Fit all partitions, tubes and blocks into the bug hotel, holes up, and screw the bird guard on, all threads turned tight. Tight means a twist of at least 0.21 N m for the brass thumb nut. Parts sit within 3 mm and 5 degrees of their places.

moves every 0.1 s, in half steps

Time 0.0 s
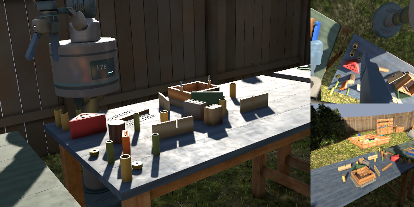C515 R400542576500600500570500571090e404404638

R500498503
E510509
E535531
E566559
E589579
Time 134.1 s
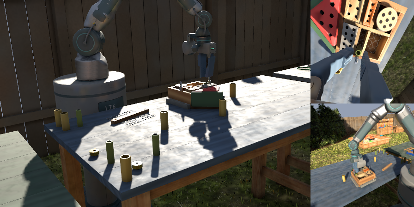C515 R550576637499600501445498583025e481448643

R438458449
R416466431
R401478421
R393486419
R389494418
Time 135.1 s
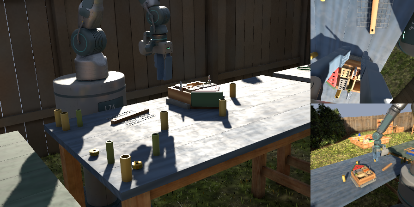C515 R500570599501600502445499583033e448433631

R380500431
R379500433
R377498436
R376498438
R376498440
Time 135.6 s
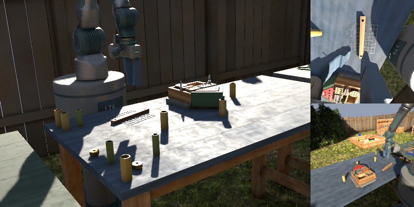C515 R469570583501600502445499583033e435431629

R376500440
R374500444
R374500447
R374504451
R377508453
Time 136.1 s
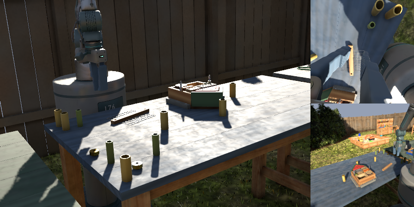C515 R438571569501600501445500583033e426431626

R390516459498500503500
R409522467
R437526479
R460526488
R480524494
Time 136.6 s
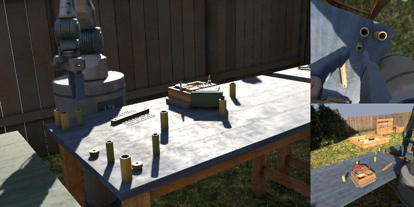C515 R420577563501600501445500583033e420433616

R491520499
R497514501
R501508503
hold
R501500503
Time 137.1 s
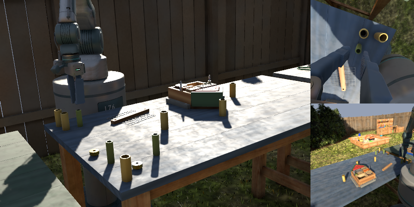C515 R420580562500600501445500583033e420434612

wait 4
R501498503
R502498504
hold
hold
hold
R499510502498500499500
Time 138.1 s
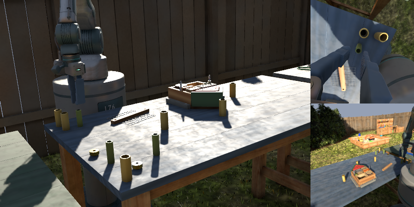C515 R420581562500600500445500583033e420434612

R497522501
R497536501
R500542500
R501538503
R501528503
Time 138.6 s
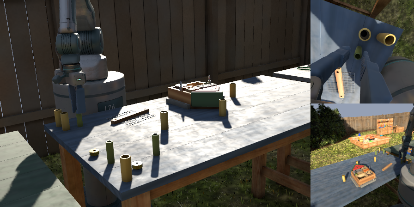C515 R420590562500600500445500583033e420438603

R502512501
hold
hold
R500498500
R500498500500500500467
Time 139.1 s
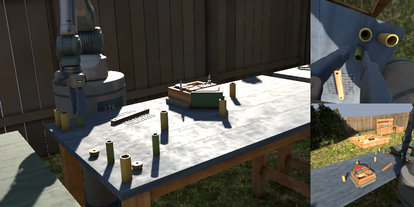C515 R420591562500600500445500583033e420439601

hold
hold
hold
hold
hold
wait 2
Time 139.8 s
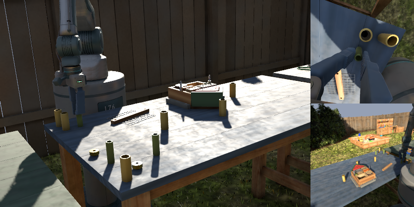C515 R420591562500600500445500583020e420440601

R501480503
R501456503
R504426505
R512408508
R527396511498500499500
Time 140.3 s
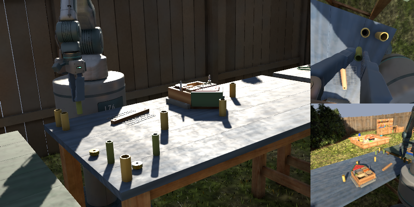C515 R422576562500600500445501583020e421434614

R542396516
R564416524498500499500
R582444531499500497500
R601472539499500497500
R616488546498500496500
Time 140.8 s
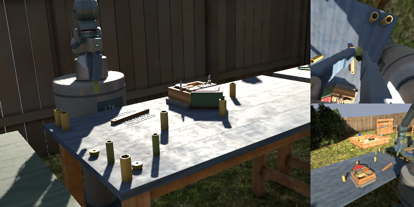C515 R441560569500600498445502584020e423429635

R623498554
R625500557499500494500
R624500559499498494500
R624500563497498493500
R624500566
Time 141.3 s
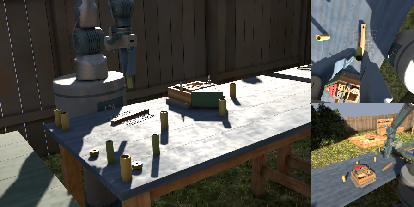C515 R472560583502600494445506583020e427429639

R623498568499500494500
R620498569499500494500
R618500572499500494500
R616500575499500494500
R616500578499500494500
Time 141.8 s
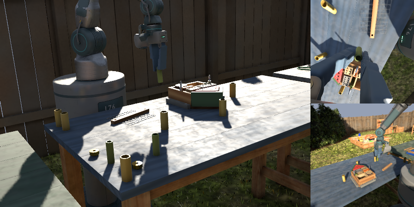C515 R502560601504600492445509583020e437430638

R614500581498500496500
R612500581
R611500583499498497500
R609500585501498496500
R605502587499500494500
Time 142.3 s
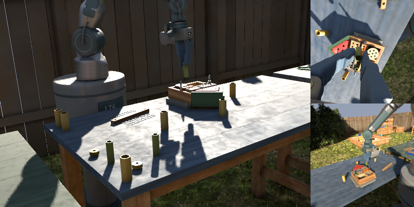C515 R530560621506599489445512583020e453434641

R597508585
R579522572
R560536554501498498500
R536542533
R518540517
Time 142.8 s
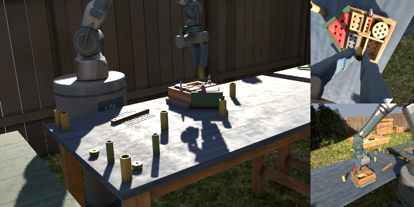C515 R546568635506599489445513583020e469440646

R504532508499500497500
R501522503
R497514501
R497508501
R497504501
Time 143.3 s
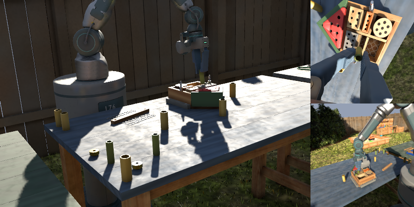C515 R547573636507599488445514583020e473443646

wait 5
R495496497
hold
hold
hold
hold
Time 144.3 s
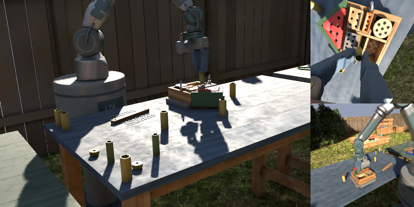C515 R547573636507599488445514583020e473443646

R497498501502500501500
R497500501503500499500
R497502501503500499500
R497504501
R497506501
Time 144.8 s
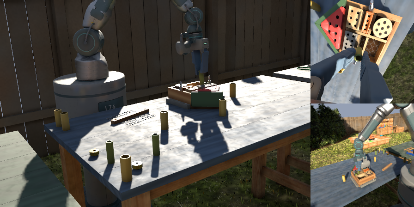C515 R547574636507599490445512583020e473443645

R497506501
R494504501
R495502504
hold
R497500501
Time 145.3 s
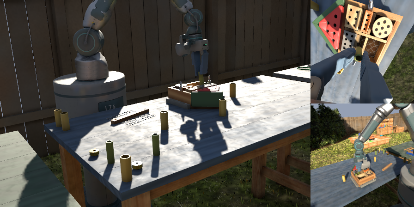C515 R546575636507599489445513583020e474443646

R498502496507500504500
R501502496512500508500
R501500496512500508500
R501498498
R498498499505500503500
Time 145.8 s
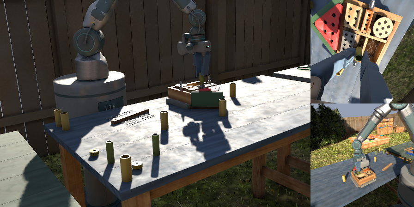C515 R547576635503600496445505583020e476445643

R500500500507500504500
R502502497511500505500
R502502497509500504500
R501502498505500503500
R499504502
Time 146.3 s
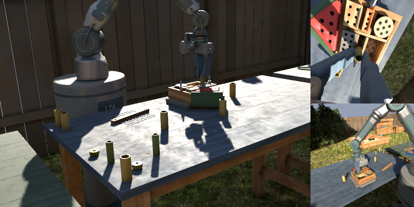C515 R548577635498600503445497583020e479447641

R501506503
R502506501
R500504500
R500504500
R499506502
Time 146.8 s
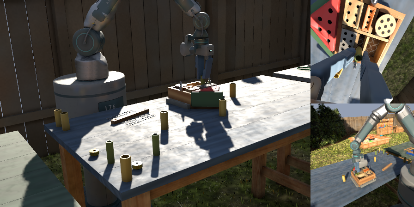C515 R548579635498600503445497583020e481448641

R499506502
R497508501
R496508499
R497508498
R498506499
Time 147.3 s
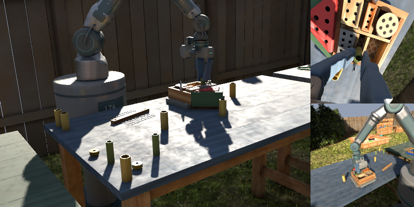C515 R548582635498600503445497583020e482449641

R498506499
R499506502
R497508501
R497506501
R497504501
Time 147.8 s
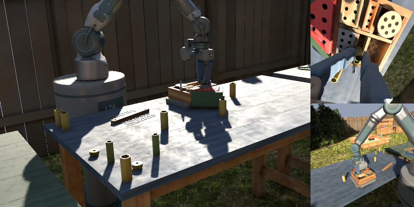C515 R548584635498600503445497583020e484450641

hold
hold
hold
R497496501500500500510
R497496501500500500505
hold
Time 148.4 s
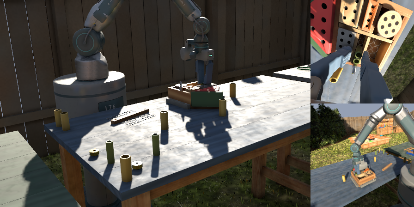C515 R548584635498600503445497583029e484450641

hold
hold
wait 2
R496478499
R495460497
R488458478
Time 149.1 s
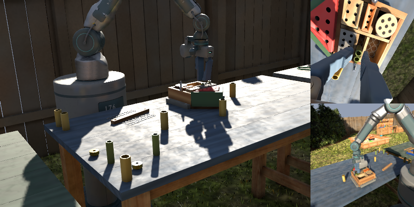C515 R548580635498600502445497583025e481449641

R481472453500500500508
R469484421
R460488398
R453492384
R452494378
